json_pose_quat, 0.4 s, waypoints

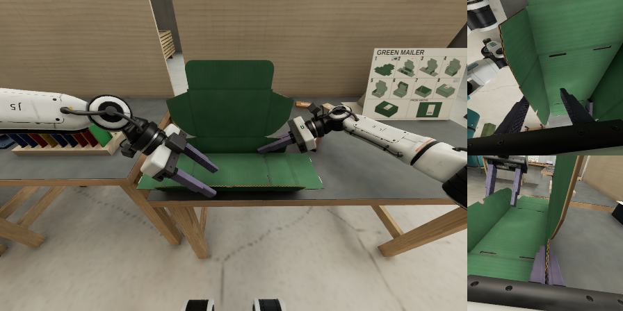R 575 -104 800, 0 87 -49, 100 0 -1, 2. L 412 58 835, -1 -64 -77, 100 -1 0, 70. Base. Head 0 44. Camera 152 -1 1179, 72 0 -70, -1 -100 0
{"right": {"position": [0.575, -0.104, 0.800], "rotation": [0.358, -0.612, -0.608, -0.356], "gripper": 0.002}, "left": {"position": [0.412, 0.058, 0.835], "rotation": [0.241, 0.668, 0.661, -0.243], "gripper": 0.070}, "base": [0.000, 0.000, 0.000], "head": [-0.006, 0.769]}

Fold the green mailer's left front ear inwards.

{"right": {"position": [0.575, -0.105, 0.798], "rotation": [0.353, -0.614, -0.610, -0.355], "gripper": 0.000}, "left": {"position": [0.370, 0.123, 0.881], "rotation": [0.281, 0.651, 0.648, -0.279]}}
